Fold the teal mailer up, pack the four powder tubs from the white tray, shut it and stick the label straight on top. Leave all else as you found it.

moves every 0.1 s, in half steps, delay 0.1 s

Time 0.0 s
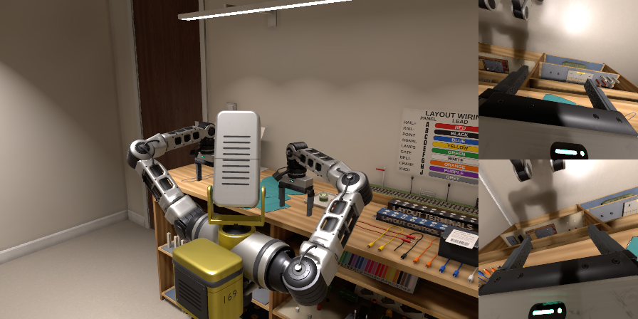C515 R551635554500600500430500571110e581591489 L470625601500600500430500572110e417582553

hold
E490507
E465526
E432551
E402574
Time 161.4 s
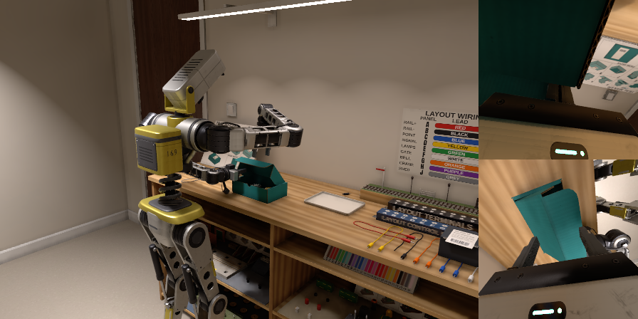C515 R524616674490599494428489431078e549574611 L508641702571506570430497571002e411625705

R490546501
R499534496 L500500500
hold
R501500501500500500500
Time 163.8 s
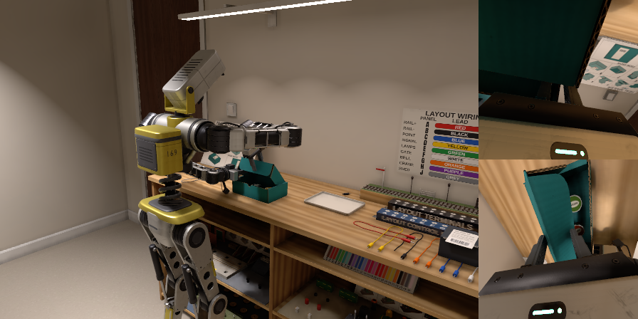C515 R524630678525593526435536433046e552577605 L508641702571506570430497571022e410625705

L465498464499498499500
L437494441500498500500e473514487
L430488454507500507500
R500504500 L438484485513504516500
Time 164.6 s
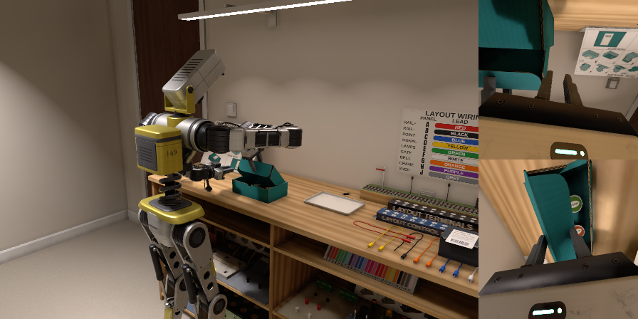C515 R523632677529591531437542435046e552578604 L488636698573510568436474572022e395619710

R492526491517500483500 L494488523524506530500e496466524
R492528491517500483500 L498492513524506530500
R492530491517500483500 L503496509524506530500
R493530493517500483503 L503496509522506531503
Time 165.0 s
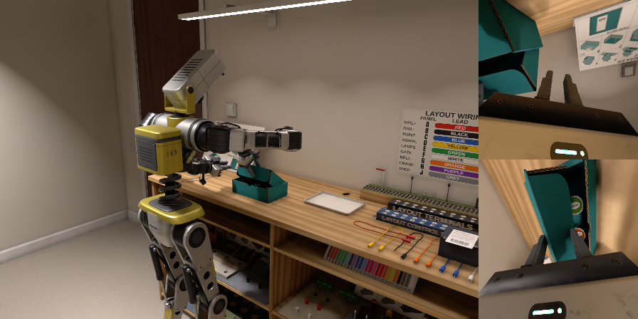C515 R521637675541581542444559442046e551583604 L487633702573515567448448568022e395613714

R493530493516500485500 L503496509522508531500
R493528493510500490503 L503494509524508530500
R492520491493500507500 L503494509524506530500e513478513
R492512491477500522506 L503494509522506531500e515478513
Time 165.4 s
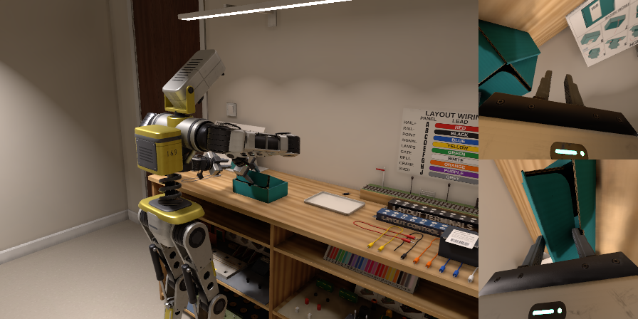C515 R519642673547573549449568447054e550587605 L487632704573520566466427559025e396609717

R493508490473500527500 L506494509522506531500e514482511
R492510489471500528500 L503496509524506530500e513482510
R492510489471500525500 L504494507524506530500
R492510491473500527500 L506494509524508530503
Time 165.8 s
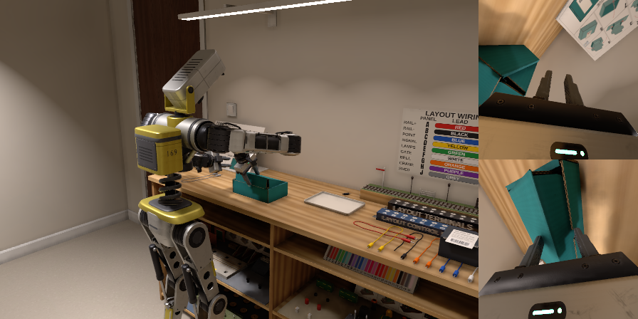C515 R517644671532589533438546436060e551585604 L488631706570525567487412546025e399605719

R493512493473500527500 L506494509522508531500
R494512494473500527500 L503494509524506533500
R494516494474500525503 L503494509524506530500
R496520496479500521500 L503494509521506527500
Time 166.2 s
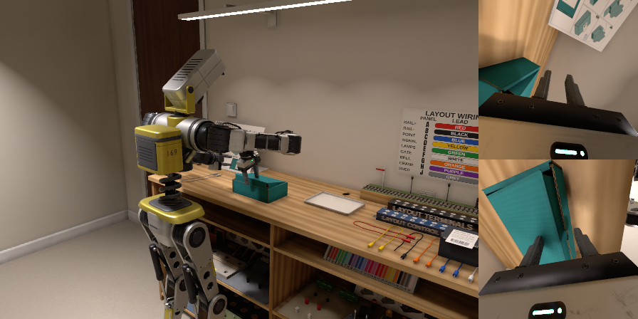C515 R516646670514598514432520430060e551585604 L489630707568529568511405530028e402601721

R497526497486500514500 L503496506513504516500
R500526500493500507500
R500518500 L500500500500500500500
R503498500
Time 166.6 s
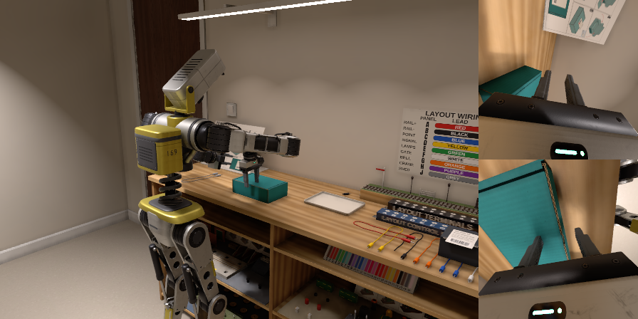C515 R515650669505600506431507428063e550588605 L489629708566531568521405522028e403600721

R510460499506500509500e513476482
R525426497511500517486 Le504496501
R554430489515500521500
R579456481515498524476
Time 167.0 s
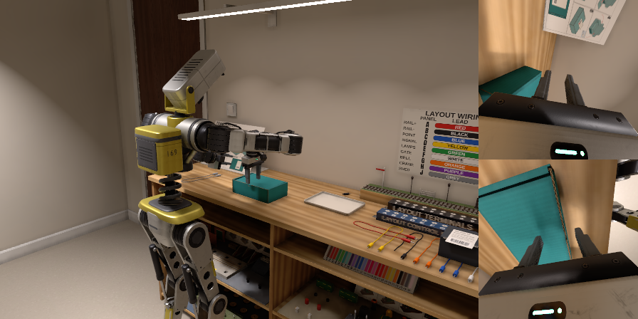C515 R519640669497599511430506429063e555582596 L489629709566531568521405522028e403599722

R594472478515498524500
R598476480515500521465
R598478480514500520500
R588480481513498519500
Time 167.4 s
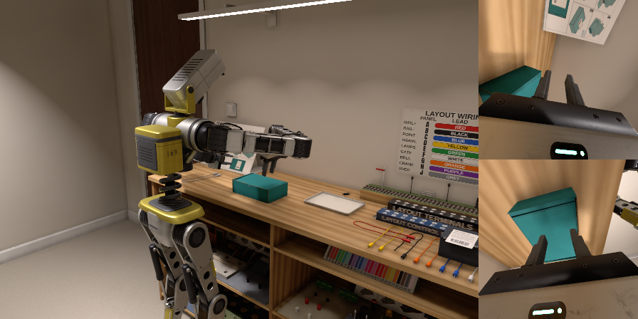C515 R539634664480596522430502429028e558583579 L489629708566531568521405522028e403599722

R552488488508500511500
R517496495
R500500500500500500500
hold
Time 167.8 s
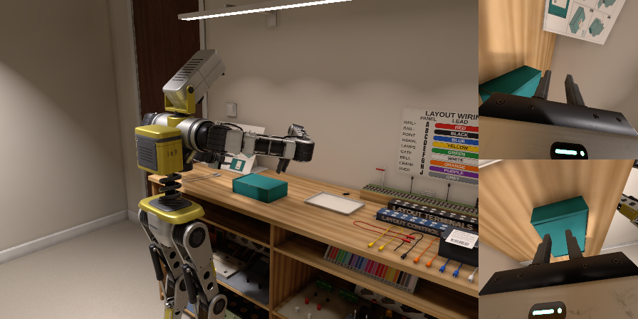C515 R549632662473593527430500428028e558583575 L489629709566531568521405522028e403599722

hold
hold
hold
B500500498
B500500493
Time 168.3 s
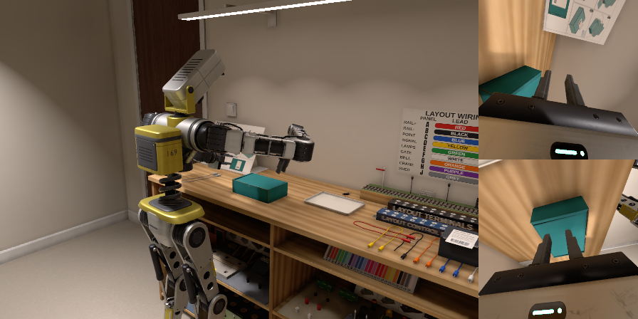C515 R549632662473593526430500428028e558583576 L489629708566531568521405522028e403599721

B500500486
B500500479
R501500499 B500500473
L503500500 B500500466
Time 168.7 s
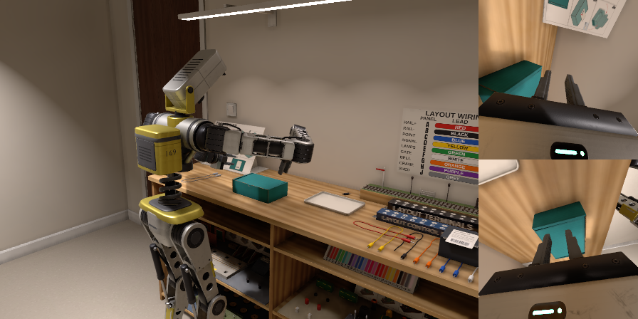C515 R552632655475593528426500433028e556583568 L496629705570531564523405521028e410599723

B500500459
B500500453
B500500448
B500500443
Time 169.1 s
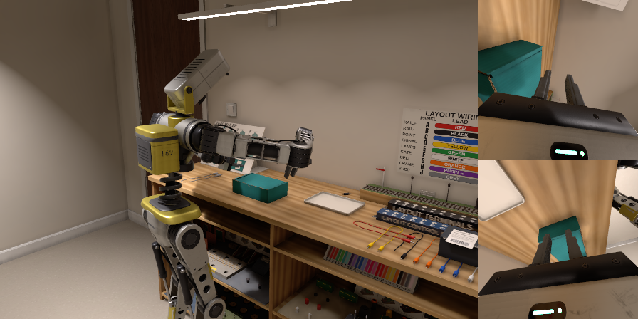C515 R557632641478593531419500442028e552583557 L507629697577531556525405518028e422599725

R501500498 B500500438
B500500433
B500500428
L501500498 B500500425
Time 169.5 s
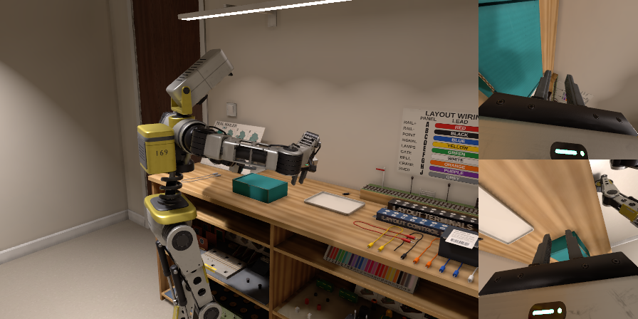C515 R562632613486593535408500461028e537583530 L526629679588531537528405512028e451599725

B500500422
R498500499 B500500420
B500500418
B500500416
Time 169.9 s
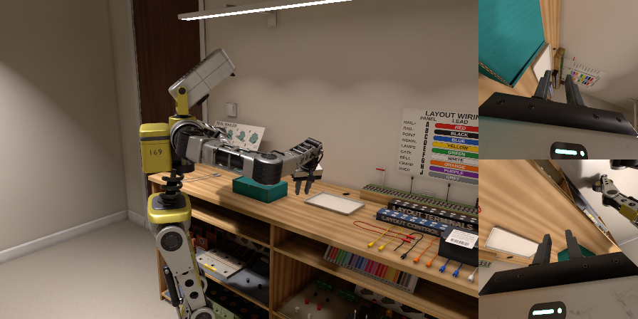C515 R561632583494593537401500484028e516583508 L541629655594531515530405505028e480599717

B500500415
B500500415
B500500415
B500500416
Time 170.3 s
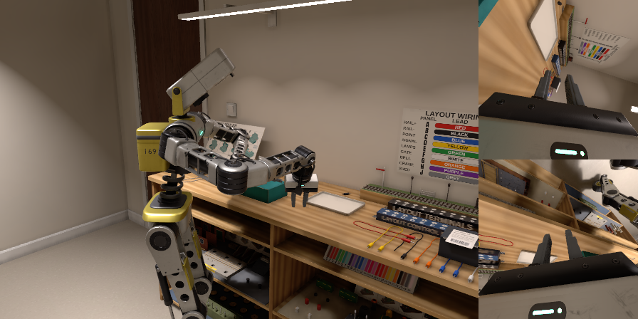C515 R551632552504593537400500510028e489583490 L551629627595531491531405497028e507599702

B500500418
B500500420
B500500422
B500500425
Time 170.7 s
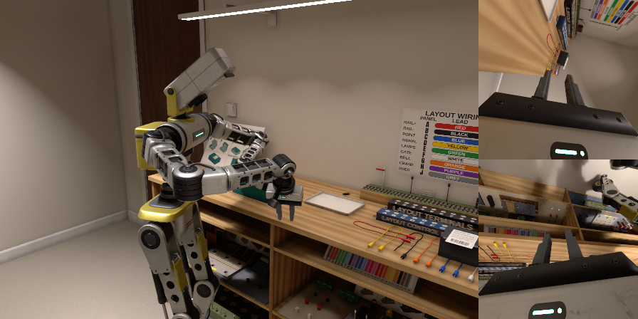C515 R535632525513593535406500533028e460583481 L553629598590531468529405490028e529599682

B500500429
B500500433
B500500438
B500500443
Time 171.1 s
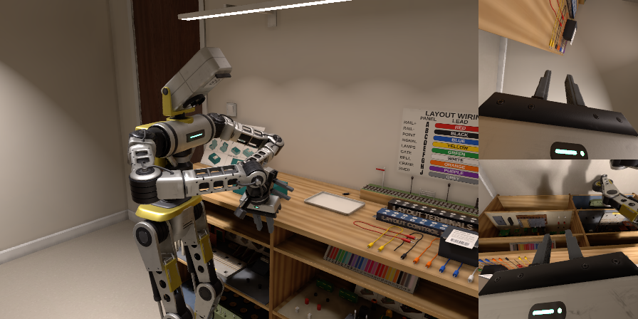C515 R517632507520593532414500552028e435583478 L549629574581531451526405484028e543599661

L499500503 B500500448
B500500454
R503500500 B500500460
B500500467
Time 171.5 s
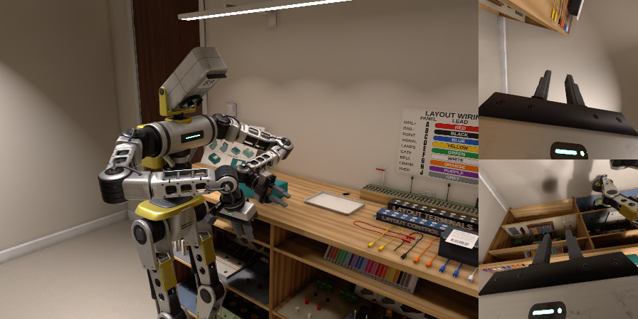C515 R502632496524593529423500563028e417583480 L544629559574531440524405481028e550599646

B500500473
B500500480
B500500486
R501500501 L501500501
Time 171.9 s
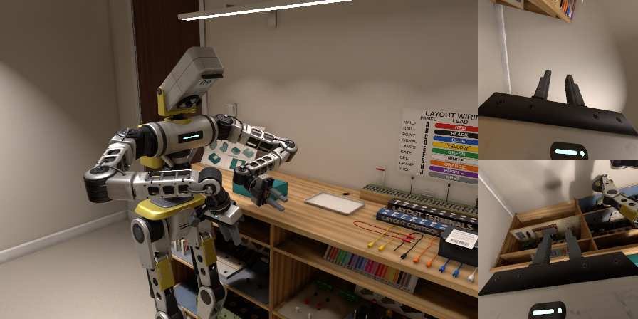C515 R496632492526593527427500568028e410583481 L541629552570531435523405479028e552599639

B504500498
B512500500
B523500500
B534500500
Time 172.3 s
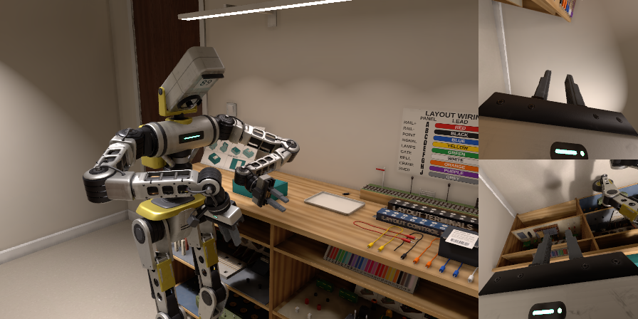C515 R499631489526593527427501568028e413583478 L544629549569531435522405479028e556599635

B544500500
B552500500
B559500500
B564500500
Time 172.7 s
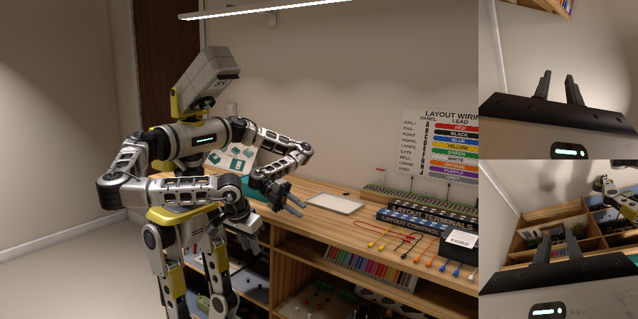C515 R514631474526593527427501568028e428583463 L560629534569531435522405479028e571599620

B566500500
B567500500
B566500501
B564500501
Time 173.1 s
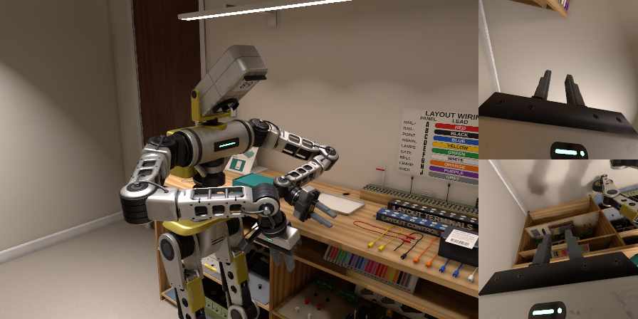C515 R536632454526593527427500568028e449583443 L581629514569531435523405479028e592599600

B559500500
B552500500
B544500500
B535500500
